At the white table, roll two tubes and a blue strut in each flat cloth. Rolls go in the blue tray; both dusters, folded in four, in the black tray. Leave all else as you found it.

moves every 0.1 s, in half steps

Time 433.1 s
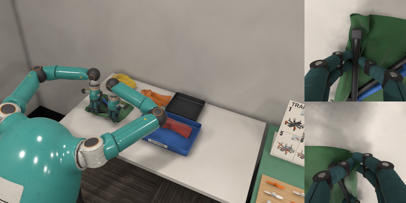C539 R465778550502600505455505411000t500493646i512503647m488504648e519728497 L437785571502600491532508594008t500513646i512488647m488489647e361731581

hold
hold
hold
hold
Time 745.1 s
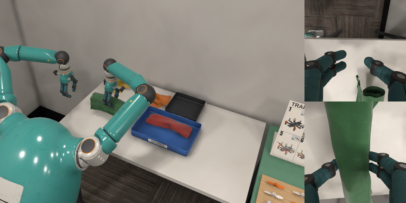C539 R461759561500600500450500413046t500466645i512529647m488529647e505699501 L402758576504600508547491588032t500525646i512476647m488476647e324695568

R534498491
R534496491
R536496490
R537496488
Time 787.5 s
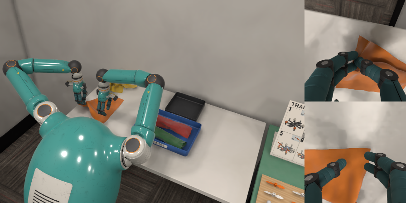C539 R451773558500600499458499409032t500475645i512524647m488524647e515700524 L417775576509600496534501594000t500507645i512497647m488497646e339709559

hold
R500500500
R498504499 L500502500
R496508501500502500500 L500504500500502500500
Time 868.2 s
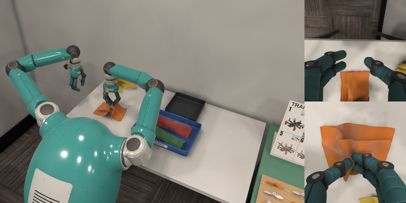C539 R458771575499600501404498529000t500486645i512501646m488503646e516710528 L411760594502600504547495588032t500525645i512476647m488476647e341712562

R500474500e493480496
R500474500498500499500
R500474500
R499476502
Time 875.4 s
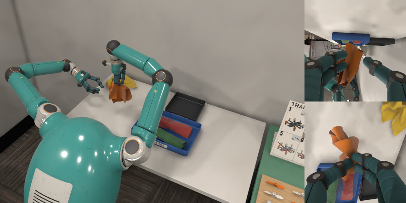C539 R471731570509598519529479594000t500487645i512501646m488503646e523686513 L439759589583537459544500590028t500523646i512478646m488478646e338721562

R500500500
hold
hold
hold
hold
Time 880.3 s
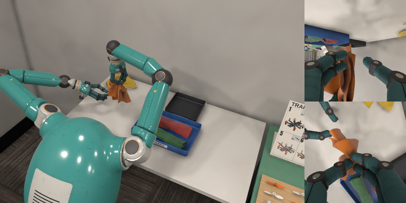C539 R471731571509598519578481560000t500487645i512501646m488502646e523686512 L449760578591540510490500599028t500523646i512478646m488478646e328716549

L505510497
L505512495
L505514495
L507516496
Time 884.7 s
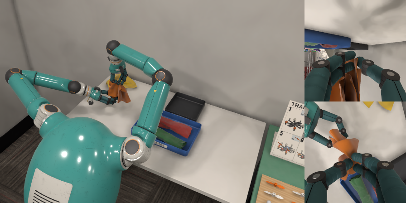C539 R471731571509598519578481560000t500487645i512501646m488502646e523685512 L462768576591541510489500599000t500508645i512493647m488493647e337723562

Lt500496500i500505500m500505500
Lt500495500i500506500m500505500
Lt500495500i500506500m500506500
Lt500498499i500501499m500502499
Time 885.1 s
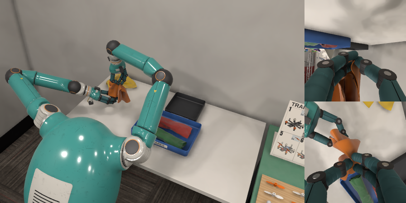C539 R471731571509598519578481560000t500487645i512501646m488502646e523685512 L462768576591541510489500599000t500506647i512497648m488495648e337723562

Lt500488494i500509495m500511495
Lt500478487i500516491m500519490
Lt500473483i500521488m500524487
Li500519490
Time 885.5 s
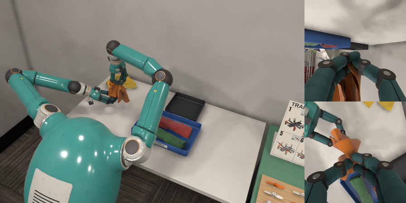C539 R471731571509598519578481560000t500487645i512501646m488502646e523685512 L462768576591541510489500599000t500502645i512501645m488497647e337723562

Lm500521488
hold
hold
hold
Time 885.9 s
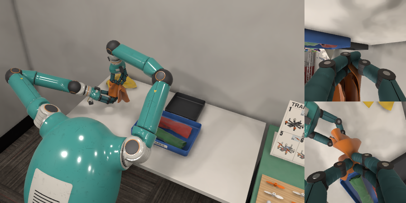C539 R471731571509598519578481560000t500487645i512501646m488502646e523685512 L462768576591541510489500599000t500502644i512502645m488497647e337723562

hold
hold
hold
hold
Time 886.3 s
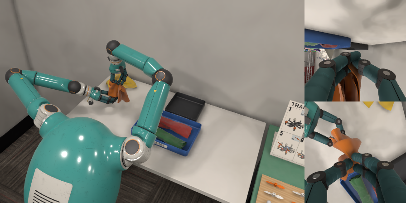C539 R471731571509598519578481560000t500487645i512501646m488502646e523685512 L462768576591541510489500599000t500502644i512502645m488497647e337723562

hold
hold
hold
hold
Le500508500
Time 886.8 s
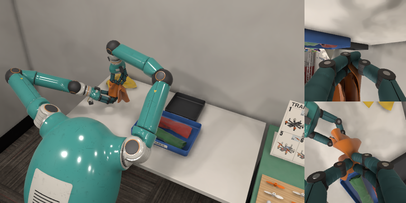C539 R471731571509598519578481560000t500487645i512501646m488502646e523685512 L462768576591541510489500599000t500502644i512502645m488497647e337723562

Le498518499
L500502500e494522500
Le494520500
Le498518499
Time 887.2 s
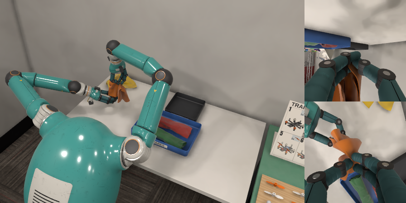C539 R471731571509598519578481560000t500487645i512501646m488502646e523685512 L462768576591540510489500599000t500502644i512502645m488497647e336727562

Le498522499
Le498524499
Re502498501 Le496528499
Le496532501
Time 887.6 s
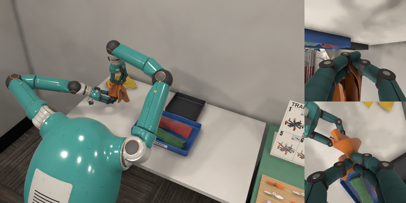C539 R471731570509598519578481560000t500487645i512501646m488502646e523686512 L462768576591540510489500599000t500502644i512502645m488497647e336732562

Re499500502 L500502500499502502500e496532499
L496500501501504502500e496510499
Re499502502 L489498503501506504500e495486495
R501498498 L486496504501510504500e496472491
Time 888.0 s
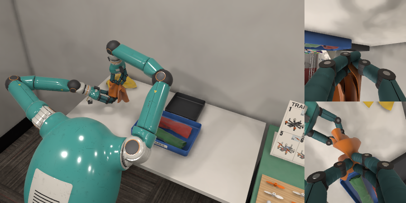C539 R471731571509598519578481560000t500487645i512501646m488502646e523686513 L461768576590542508492500600000t500502644i512502645m488497647e335735561

L484492506501512504500
L481494507500512506500
L481490507500512508500
L482490505500514508500
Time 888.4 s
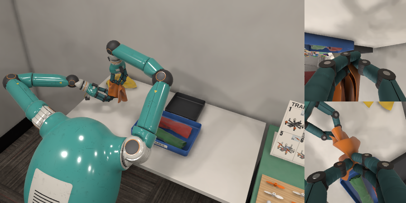C539 R471731570509598519578481560000t500487645i512501646m488502646e523686513 L457766578588547499501499600000t500502644i512502645m488497647e333731560

L482488505500516506500
L482486505500514506500
L482486505500512506500
L482484505500512508500
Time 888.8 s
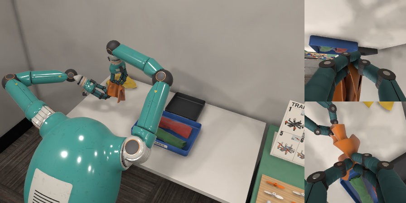C539 R471731570509598519578481560000t500487645i512501646m488502646e523686513 L453764579585551491511500599000t500502644i512502645m488497647e333730559

L480484505500510508500
L482482505502508507500
L482480505502506507500
L484478506502506507500
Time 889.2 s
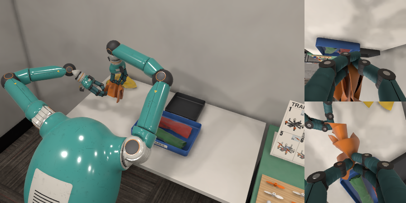C539 R471731570509598519578481560000t500487645i512501646m488502646e523686513 L449759580582556486517499599000t500502644i512502645m488497647e332728558

L484478504500508508500
L484478504500508508500
L487478502502506507500
L487478502502506507500
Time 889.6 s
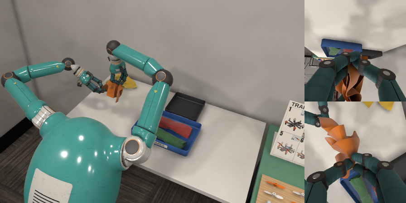C539 R471731570509598519578481560000t500487645i512501646m488502646e523686513 L446755581578560483522499597000t500502644i512502645m488497647e333727558

L487478502500506506500
L489480503501506504500
L491482504501506504500e505492504
L493484502501504504500e509496507
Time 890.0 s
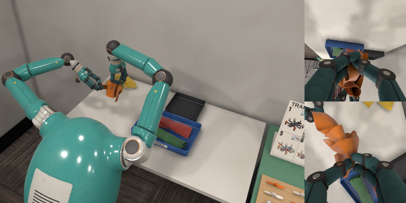C539 R471731570509598519578481560000t500487645i512501646m488502646e523686513 L443751581575563480526500597000t500502644i512502645m488497647e334726559

L496484501501504504500e505500505
L496490499
hold
L500500500
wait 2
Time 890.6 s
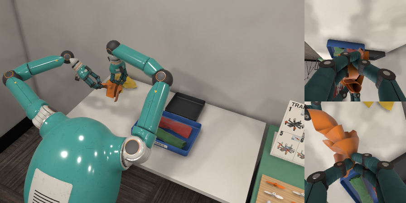C539 R471731570509598519578481560000t500487645i512501646m488502646e523686513 L443749581573565479528500596000t500502644i512502645m488497647e334725560

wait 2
R500502500 L499490502
L499480504501502498500
R499504502 L497472503501502496500
R499504502 L497470503501502496500
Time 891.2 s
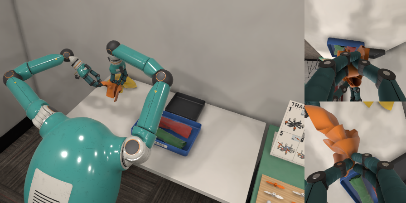C539 R471732571509598519578481560000t500487645i512501646m488502646e523686513 L442745582574564478529499596000t500502644i512502645m488497647e335725560

R500504500 L497464503501502496500
R500506500 L496462505501502496500
R500506500 L496460505503502497500
R498506501 L496458505504502495500
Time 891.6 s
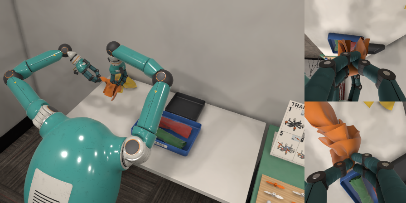C539 R471733571509598519578481560000t500487645i512501646m488502646e523687513 L442737583575562478530497595000t500502644i512502645m488497647e336725561

R498504501 L496458505502502494500
R500506500 L496458505501502496500
R500506500 L496458505501502496500
R500506500 L496460505501502496500
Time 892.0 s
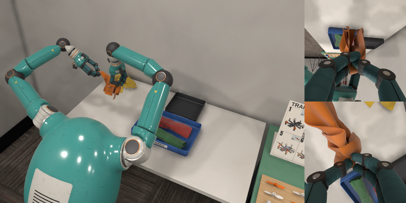C539 R471734571509598519578481560000t500487645i512501645m488502646e523687513 L441728584577560478531495595000t500502644i512501645m488497647e337725562

R500506500 L496462505501502496500t500477485
R500506500 L496466505501502496500
L497470503501502496500m500521488
R500504500 L497474503501500496500
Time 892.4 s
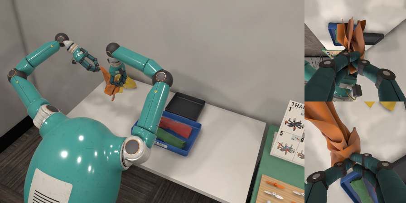C539 R470735571509598519578481560000t500487645i512501645m488502646e523688514 L441721585578558477533494594000t500502644i512501645m488497647e340725564

R500504500 L495484503
R502504501
hold
L499498502
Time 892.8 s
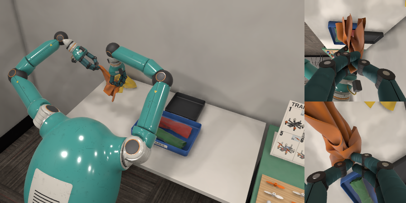C539 R470735571509598520578481560000t500488644i512501645m488501646e523688514 L440719585578558477533493594000t500501644i512501645m488497647e340724565

hold
hold
hold
R500500500500500500500
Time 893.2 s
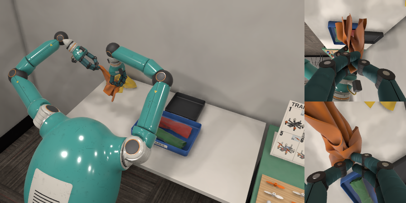C539 R470735571509598520578481560000t500488644i512501645m488501646e523688514 L441719585578558477533493594000t500501644i512501645m488497647e340724565

hold
hold
hold
Rt500523488i500484491m500483490
